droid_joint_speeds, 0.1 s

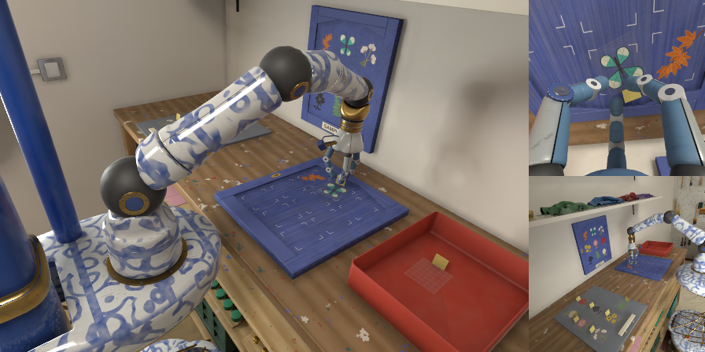R joints 18 52 33 69 -27 68 -36, 632 4 70, -3 1 -100, 62 79 -1, 24, tips 0 -20 147, 17 10 146, -17 9 146. Torso joints 494. Base. Camera -58 -546 593, 51 68 -53, 81 -58 3

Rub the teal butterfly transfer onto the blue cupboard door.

[-0.59, 0.00, -1.00, -0.33, 0.85, -0.01, 0.59, 0.83, 0.000, 0.000, 0.000, 0.000, 0.000, 0.000, 0.000, 0.000, 0.000, -0.003, 0.000, 0.000, 0.00]
